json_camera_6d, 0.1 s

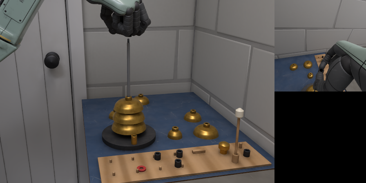R -20 -143 760, 17 74 66, 91 13 -39, 3, tips 23 40 128, 24 69 130, 8 54 76, -13 52 67. Base. Camera 400, 0 -95 -32
{"arm": {"position": [-0.020, -0.143, 0.760], "rotation": [0.375, -0.664, 0.647, 0.911, 0.134, -0.391], "gripper": 0.003, "thumb": [0.023, 0.040, 0.128], "index": [0.024, 0.069, 0.130], "middle": [0.008, 0.054, 0.076], "ring": [-0.013, 0.052, 0.067]}, "base": [0.000, 0.000, 0.000]}

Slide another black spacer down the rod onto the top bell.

{"arm": {"position": [-0.020, -0.139, 0.761], "rotation": [0.375, -0.664, 0.647, 0.911, 0.134, -0.391], "gripper": 0.000, "thumb": [0.025, 0.048, 0.126], "index": [0.026, 0.062, 0.127], "middle": [0.008, 0.053, 0.076], "ring": [-0.013, 0.052, 0.067]}, "base": [0.000, 0.000, 0.000]}
